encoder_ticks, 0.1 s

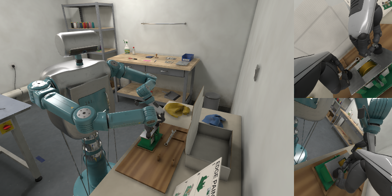R joints 81 0 -80 52 108 -75 -72, 483 77 116, 0 1 -100, -47 88 1, 5, tips 18 31 106, 19 59 108, 6 43 74. L joints 59 48 -65 126 33 -91 74, 465 197 117, 0 -1 -100, -99 -14 0, 2, tips 18 -35 107, 19 -60 108, 6 -44 74. Torso joints 345. Base. Camera 906 -539 721, -52 73 -45, 82 57 -2
2972,2043,1140,2635,3275,1195,1227,5,18,31,106,19,59,108,6,43,74,2719,2599,1309,3476,2419,1018,2894,2,18,-35,107,19,-60,108,6,-44,74,345,0,0,2048

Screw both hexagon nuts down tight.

2985,2016,1120,2583,3305,1166,1167,3,17,31,106,19,54,108,6,43,75,2719,2581,1306,3472,2403,980,2927,1,18,-34,106,19,-59,107,6,-43,75,345,0,0,2048
